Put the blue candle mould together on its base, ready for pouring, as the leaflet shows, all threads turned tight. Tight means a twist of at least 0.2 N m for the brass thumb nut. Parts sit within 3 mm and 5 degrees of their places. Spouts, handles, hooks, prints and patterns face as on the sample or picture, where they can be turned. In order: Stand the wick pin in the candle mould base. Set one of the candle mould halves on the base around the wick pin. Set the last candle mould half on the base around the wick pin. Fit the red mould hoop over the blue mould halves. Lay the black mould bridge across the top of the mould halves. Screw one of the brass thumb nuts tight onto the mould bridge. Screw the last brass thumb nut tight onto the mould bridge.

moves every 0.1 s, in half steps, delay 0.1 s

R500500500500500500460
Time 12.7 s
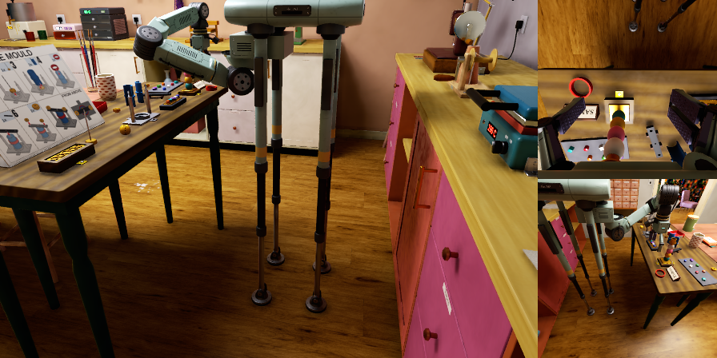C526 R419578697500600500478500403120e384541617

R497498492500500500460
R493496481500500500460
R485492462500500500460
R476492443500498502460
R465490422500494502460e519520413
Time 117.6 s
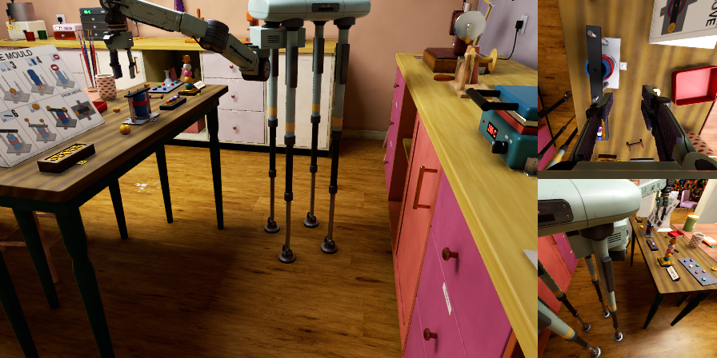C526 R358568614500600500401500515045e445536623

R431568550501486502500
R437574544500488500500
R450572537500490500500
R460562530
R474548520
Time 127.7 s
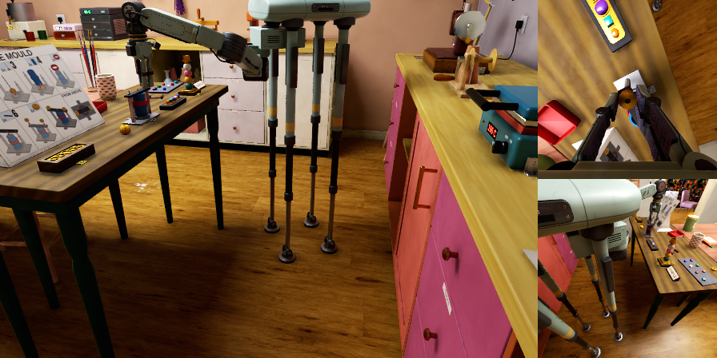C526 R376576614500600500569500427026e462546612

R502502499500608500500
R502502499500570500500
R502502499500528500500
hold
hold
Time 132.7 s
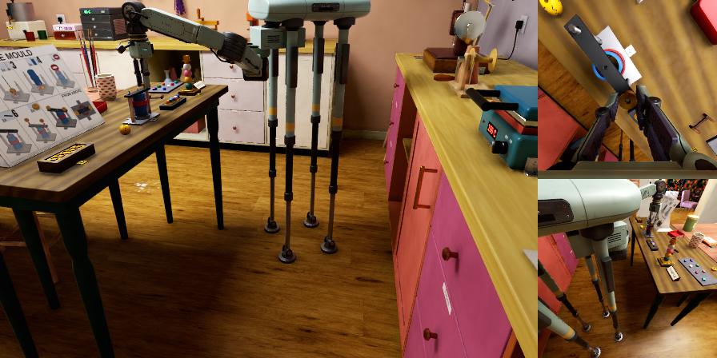C526 R377576614500600500442500581026e462545612

R500500500501624502500
R500500500500622500500e502496501
R500500500500622500500e501496502
R500500500500624500500
R500500500500626500500e501496502
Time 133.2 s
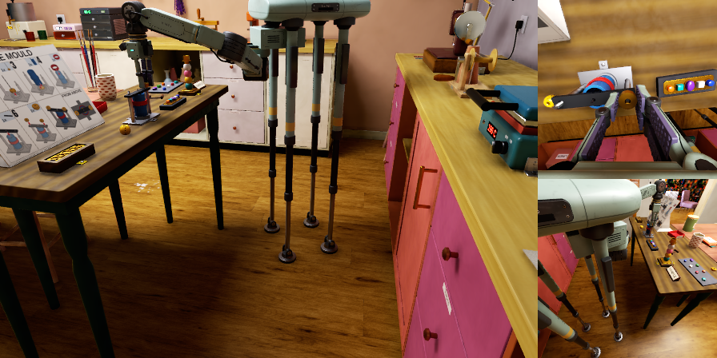C526 R377576614500600500544500590026e462545612

R500500500500624500500
R500500500500622500500e502502499
R500500500500624500500e504498501
R500500500501622502500
R500500500501624502500e504496501
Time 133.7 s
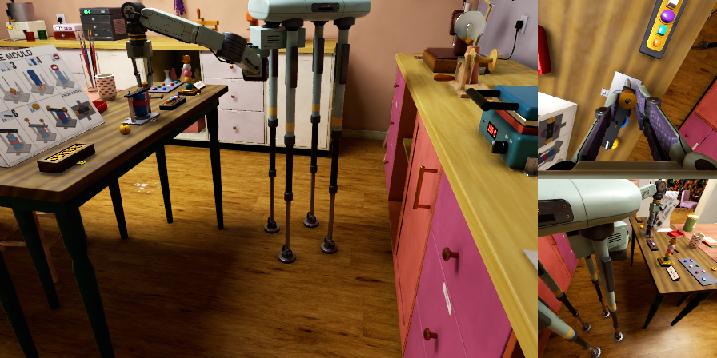C526 R377576614500600500600500502026e461545612

R500500500501622502500e504496501
R500500500501622502500
R500500500501622502500e498516494
R500500500501622502500e504500499
R500500500501614502500
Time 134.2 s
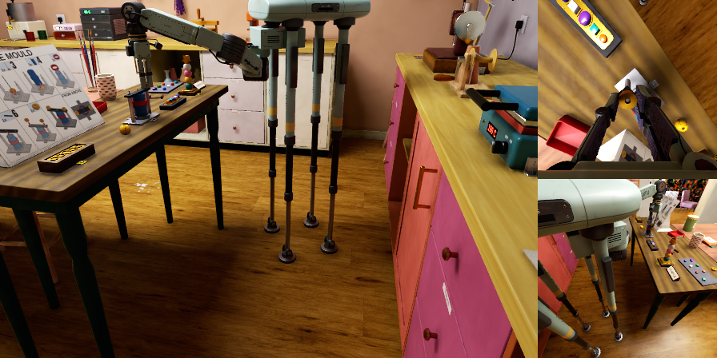C526 R377576615500600500549500413026e461547612

R500500500501578502500
hold
hold
hold
R500500500500498500512
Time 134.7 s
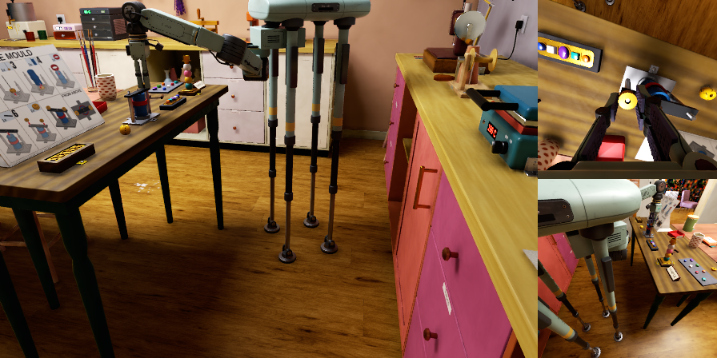C526 R377576615500600500507500400026e461547612

R500500500500492500500
R500500500500470500500
R500500500500444500500
R500500500500414500500
R500500500500390500500e511472509
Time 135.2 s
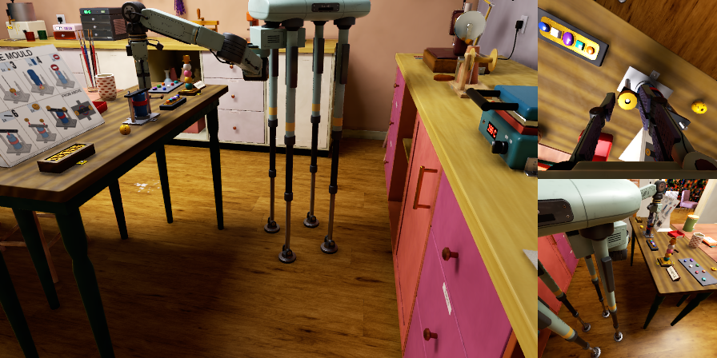C526 R377576615500600500533500406038e461546612

R500500500500378500500
R499498498500378500500
R499500498500378500500
R499500498500376500500
R500500500500378500500e506484507
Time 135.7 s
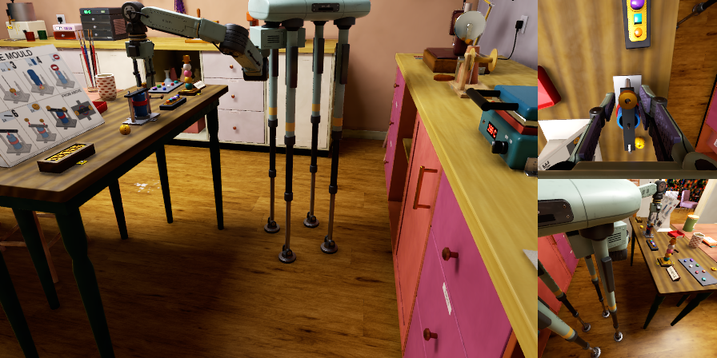C526 R377576614500600500599500484038e464539615

R500500500500380500500
R500500500500378500500e502496501
R500498500500378500500e502502499
R500500500500378500500e501506498
R500500500500376500500e502502499
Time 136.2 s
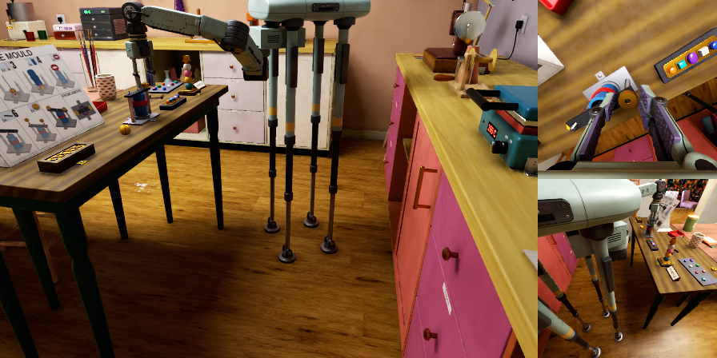C526 R377576614500600500561500579038e464536616

R500500500500376500500e502502499
R500500500500380500500e502502499
R500500500502376499500
R500500500500376500500e502500499
R502500499500378500500e499502498
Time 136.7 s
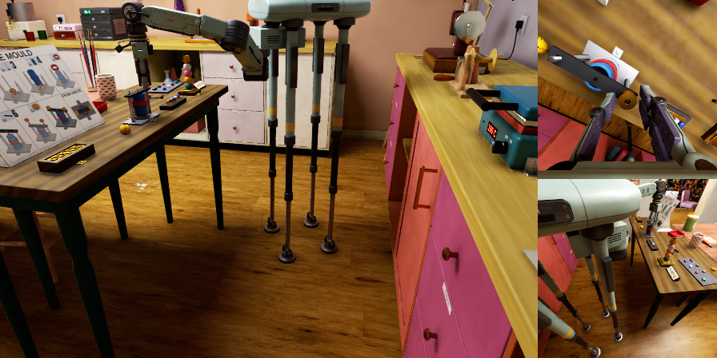C526 R377576614500600501459500591038e465536616

R502502499500376500500e501508496
R500500500500378500500e501496502
R500500500500378500500e498504499
R500500500502380499500
R500500500502376499500e499504498
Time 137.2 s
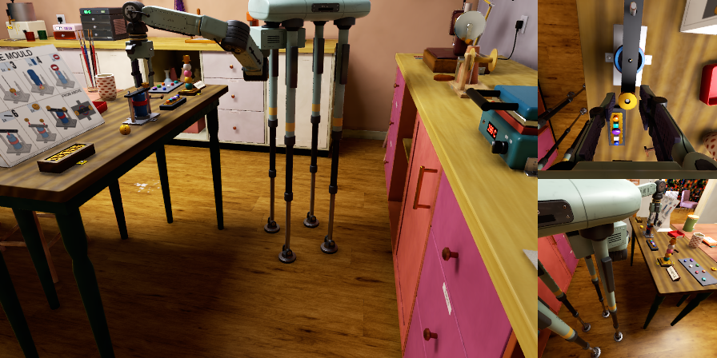C526 R377576614499600500400499507038e465536616

R501498502499376498500e498498501
R501500502499378498500e497506497
R500500500500378500500e501496502
R500500500500382500462
R500500500500424500500
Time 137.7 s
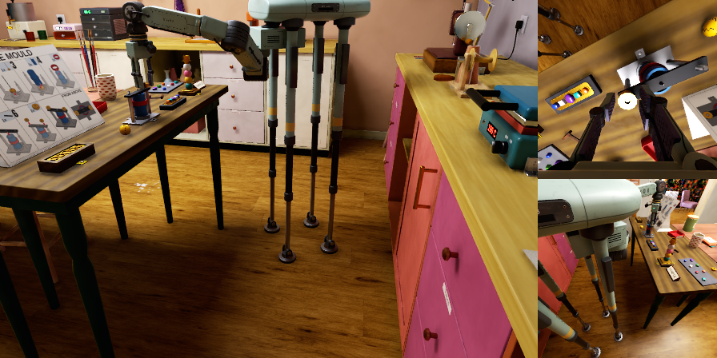C526 R377576614500600500447500415038e465537616

R500500500500476500500
R500500500500524500500
R500500500500556500500
R500500500500586500500
R500500500500608500500
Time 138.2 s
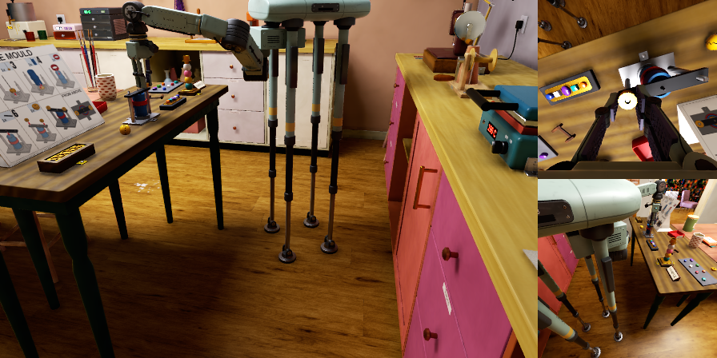C526 R377576615500600500445500417026e465535616

R500500500501622502500
R500500500501622502500
R500500500500622500500
R500500500500626500500
R499500498500622500500
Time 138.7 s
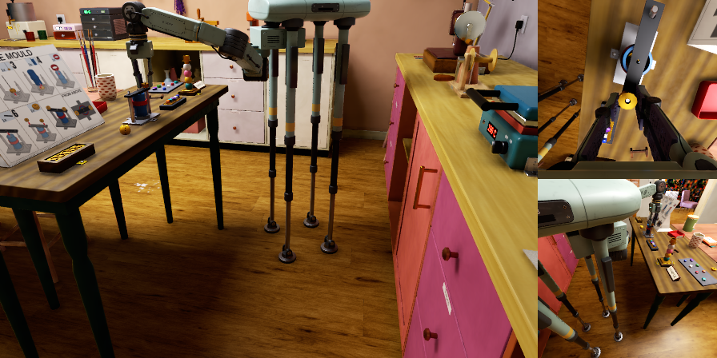C526 R377576614500600500400500508026e463543613

R500500500500622500500e497510497
R500500500501622502500
R500500500501624502500e502498499
R500500500500624500500e502496501
R500500500500624500500
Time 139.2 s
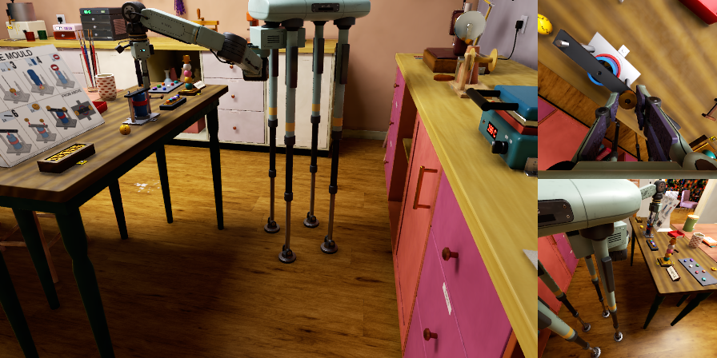C526 R377576614500600500461500592026e462546612

R500500500500620500500e501496502
R500500500500622500500
R500500500501622502500e499504498
R500500500501624502500e502494501
R500500500500622500500
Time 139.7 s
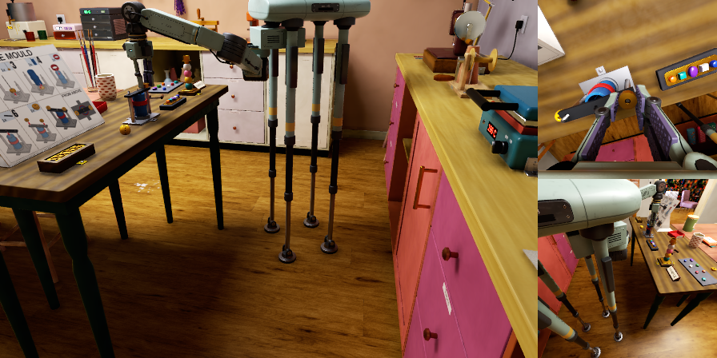C526 R377576614500600500562500578026e461546612

R500500500500626500500e501498502
R500500500500624500500e504498501
R500500500501620502500
R500500500501622502500e504500499
R500500500501624502500
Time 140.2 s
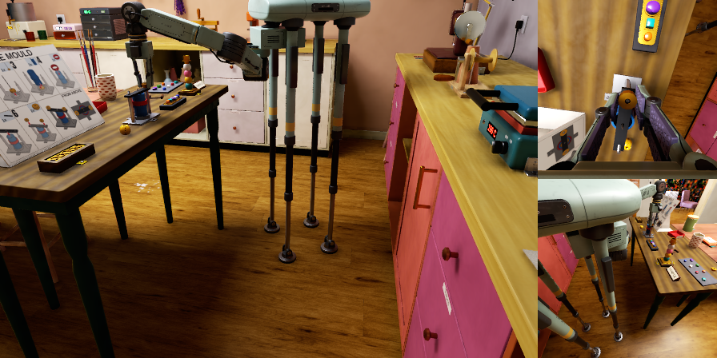C526 R377576615500600500598500482026e461546612

R500500500499626502500e501508498
R500500500499626502500e506496500
R500500500501624502500
R500500500501614502500
R500500500501574502500
